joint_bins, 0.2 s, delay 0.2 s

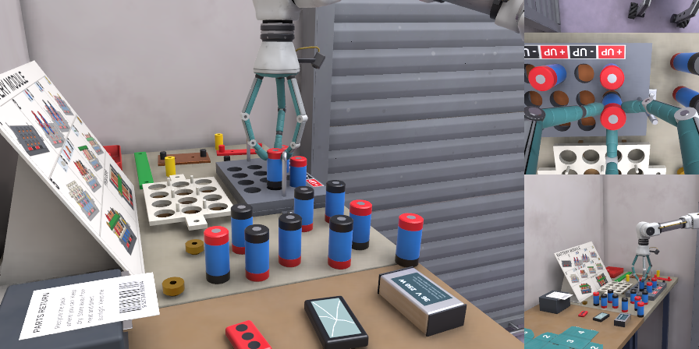R joints 129 52 -120 106 107 -79 -21, 607 -285 93, 2 3 -100, 35 94 3, 25, tips 0 -17 198, 17 10 199, -17 10 199. Torso joints 249. Base. Camera 739 512 320, -13 -94 -31, -99 13 -1

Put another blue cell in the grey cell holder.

125 128 128 129 125 131 129 15 128 128 128 128 128 128 128 128 128 128 128 128 128
